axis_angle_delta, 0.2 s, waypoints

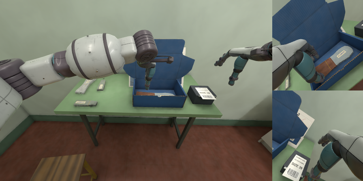R 768 -441 1005, 26 0 -96, 96 0 26, 119, tips 21 -14 152, 30 130 154, 6 130 154. L 766 -48 934, 3 2 -100, -99 17 -2, 64, tips 22 -16 153, 30 -100 155, 6 -100 155. Base. Head 2 37. Camera 262 3 1253, 80 3 -60, 3 -100 0

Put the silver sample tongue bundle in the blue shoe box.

right position: 0.0 0.0 0.0; rotation: -0.85 0.39 -0.36 0.1; thumb: 0.0 0.0 0.0; index: 0.0 0.0 0.0; middle: 0.0 0.0 0.0
left position: -1.6 5.2 0.8; rotation: 0.05 -0.03 -1.00 8.3; gripper: 5.7; thumb: 0.0 -0.4 0.0; index: 0.0 0.3 0.0; middle: 0.0 0.2 0.0
base: 0.0 0.0 0.0
